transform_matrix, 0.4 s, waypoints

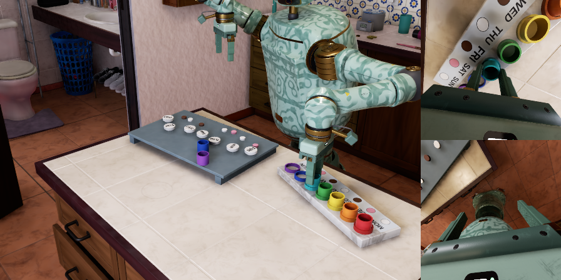R 354 -97 224, 0 0 -100, 0 -100 0, 110. L 354 565 58, 0 0 -100, 83 55 0, 35. Base. Camera 974 1478 701, -30 -84 -44, -94 34 -1
right matrix: 1.000 0.001 -0.002 0.354 0.001 -1.000 -0.001 -0.097 -0.002 0.001 -1.000 0.224; gripper: 0.110
left matrix: -0.551 0.834 -0.001 0.354 0.834 0.551 -0.001 0.565 0.000 -0.001 -1.000 0.058; gripper: 0.035
base: 0.000 0.000 0.000

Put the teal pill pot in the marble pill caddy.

left matrix: -0.552 0.834 0.000 0.354 0.834 0.552 -0.001 0.565 0.000 -0.001 -1.000 0.056; gripper: 0.050
